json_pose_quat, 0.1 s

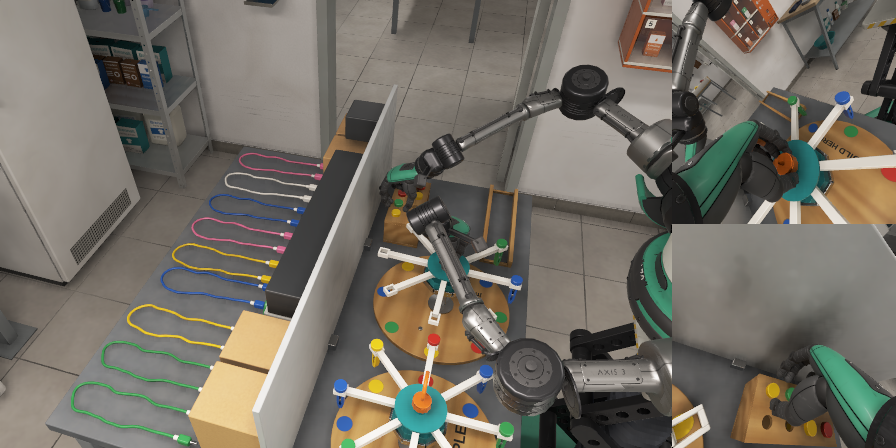R 614 -256 106, 0 1 -100, 97 -26 0, 32, tips 15 23 125, 24 70 125, 7 70 125, -10 41 66, -22 39 59. L 457 -54 157, 1 -1 -100, 38 92 0, 23, tips 17 -25 124, 23 -64 125, 3 -63 125, -12 -59 122, -28 -62 109. Base. Camera 451 790 1023, 22 -70 -68, -96 -29 -1
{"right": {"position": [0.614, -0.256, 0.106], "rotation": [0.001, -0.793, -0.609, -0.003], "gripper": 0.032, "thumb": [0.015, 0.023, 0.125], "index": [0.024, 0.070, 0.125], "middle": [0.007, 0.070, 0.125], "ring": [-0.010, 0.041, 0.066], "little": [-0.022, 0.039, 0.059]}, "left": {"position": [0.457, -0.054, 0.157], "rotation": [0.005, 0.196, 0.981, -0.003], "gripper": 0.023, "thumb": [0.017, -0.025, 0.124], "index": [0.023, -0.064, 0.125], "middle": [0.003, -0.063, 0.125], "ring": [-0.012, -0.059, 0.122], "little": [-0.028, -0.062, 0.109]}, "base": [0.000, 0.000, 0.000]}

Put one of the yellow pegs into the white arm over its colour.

{"right": {"position": [0.616, -0.258, 0.087], "rotation": [0.002, -0.794, -0.608, -0.002], "thumb": [0.015, 0.023, 0.124], "ring": [-0.010, 0.041, 0.065], "little": [-0.021, 0.039, 0.059]}, "left": {"position": [0.457, -0.053, 0.141], "rotation": [0.000, 0.199, 0.980, -0.002], "gripper": 0.008, "thumb": [0.020, -0.064, 0.107], "index": [0.020, -0.043, 0.117], "middle": [0.004, -0.054, 0.121], "ring": [-0.012, -0.060, 0.122]}}
